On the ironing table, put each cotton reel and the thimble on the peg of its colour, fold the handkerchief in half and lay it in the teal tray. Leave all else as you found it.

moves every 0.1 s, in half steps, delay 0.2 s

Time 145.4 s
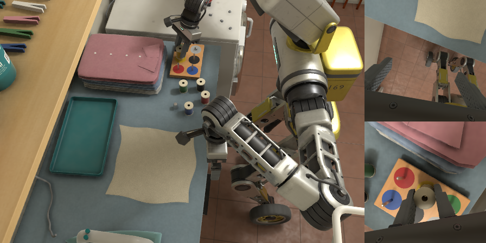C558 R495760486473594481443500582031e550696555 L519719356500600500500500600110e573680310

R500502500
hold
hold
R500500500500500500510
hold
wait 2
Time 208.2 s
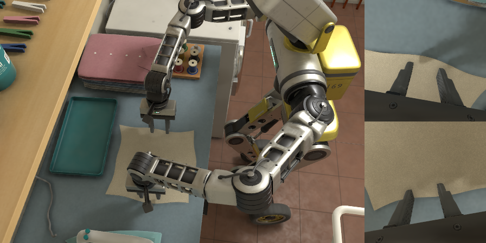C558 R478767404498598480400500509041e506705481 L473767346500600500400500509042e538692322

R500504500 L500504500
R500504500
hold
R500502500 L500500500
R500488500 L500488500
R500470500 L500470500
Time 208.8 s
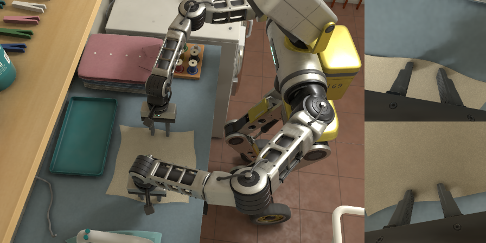C558 R478771404498598480400500509041e506707481 L473771346500600500400500509042e537694323

R500446500 L500446500
R500430500 L500428500
R498416501 L500416500
R500410500 L500412500
R500418500 L500418500
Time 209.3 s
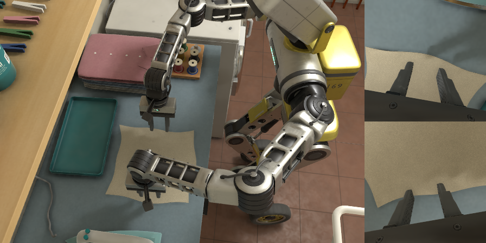C558 R478760404498598480400500509041e506702481 L473761346500600500400500509042e539690322

R499434498 L500432500e504470507
R500452500 L498452501
R500466500 L498468501
R500484500 L500484500
hold
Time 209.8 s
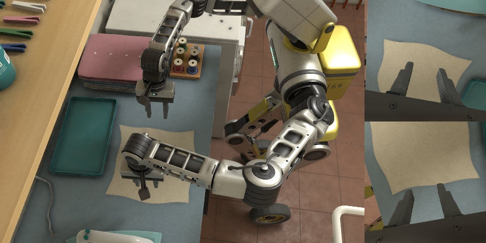C558 R478741404498598480400500509041e507692481 L473741346500600500400500509042e541683323

hold
hold
R500518500 L500518500
R498538501 L500538500
R498558501 L499560498
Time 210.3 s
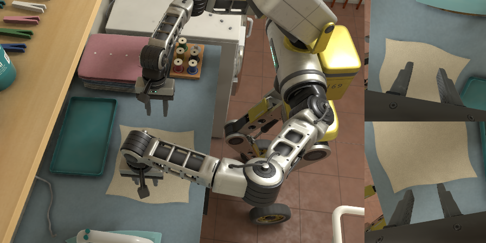C558 R478739404498598480400500509041e507691481 L473739346500600500400500509042e541682323

R498574501 L499574498
R500586500 L500586500
R501590502 L501590502
R501578502 L500580500e488522503
R500562500 L500562500e489514505
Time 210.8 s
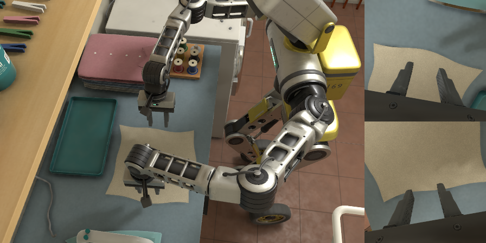C558 R478758404499598480400500509041e506699481 L473758346500600500400500509042e539689322

R500544500 L500542500e492516502
R500530500 L500530500
R500514500 L500514500
L500504500
hold
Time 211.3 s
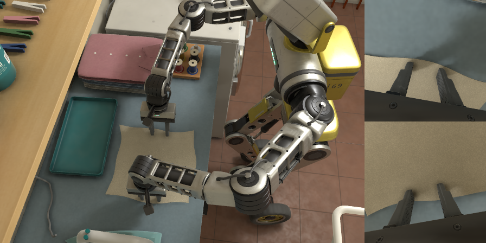C558 R478771404498598480400500509041e506707481 L473771346500600500400500509042e537694323

hold
R500488500 L500488500
R500470500 L500468500
R500446500 L500444500
R500428500 L500428500
R500416500 L500418500
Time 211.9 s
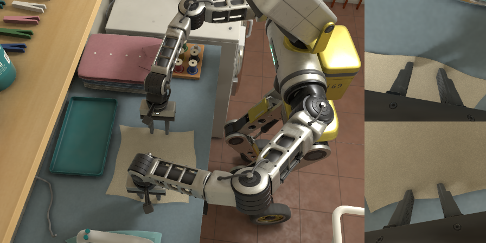C558 R478766404498598480400500509041e506706481 L473767346500600500400500509042e538693322

R500412500 L500412500
R500418500 L500418500
R500432500 L500432500e504470507
R499452498e507468494 L500452500
R499468498 L500468500
